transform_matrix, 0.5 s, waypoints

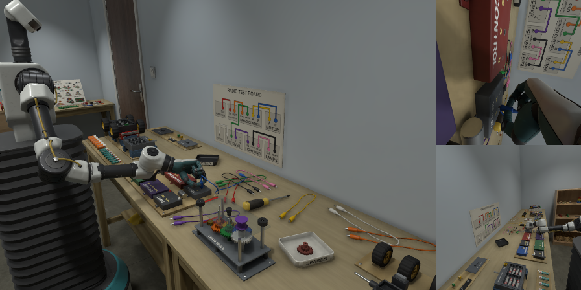R 468 -588 52, 28 -79 -55, 95 29 7, 1, tips 17 35 106, 19 56 108, 6 46 62, -10 43 55, -23 42 50. Base. Camera -45 -1450 533, 53 79 -31, 82 -57 -3
matrix: -0.106 0.953 0.284 0.468 0.542 0.295 -0.787 -0.588 -0.834 0.071 -0.548 0.052; gripper: 0.001; thumb: 0.017 0.035 0.106; index: 0.019 0.056 0.108; middle: 0.006 0.046 0.062; ring: -0.010 0.043 0.055; little: -0.023 0.042 0.050
base: 0.000 0.000 0.000

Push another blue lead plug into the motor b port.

matrix: -0.107 0.953 0.282 0.466 0.545 0.293 -0.786 -0.589 -0.832 0.070 -0.551 0.041; gripper: 0.000; thumb: 0.021 0.058 0.090; index: 0.024 0.033 0.089; middle: 0.006 0.046 0.063; ring: -0.011 0.043 0.055; little: -0.022 0.042 0.050
